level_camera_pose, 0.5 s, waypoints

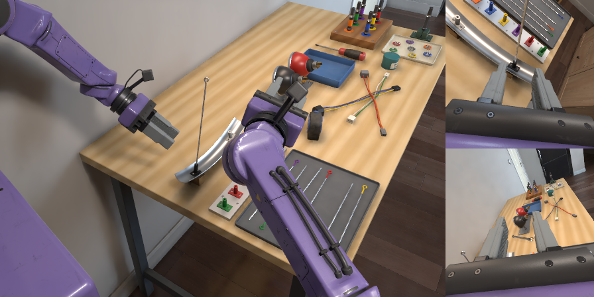R 122 407 624, 38 5 92, 89 25 -38, 40. L -129 616 744, 76 60 -23, -13 -21 -97, 40. Camera 742, 0 66 75, 100 0 0
R530602406538505592589525462040 L468654436576560477487479403040

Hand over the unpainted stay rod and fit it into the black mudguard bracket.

L462647437576561476487478403040
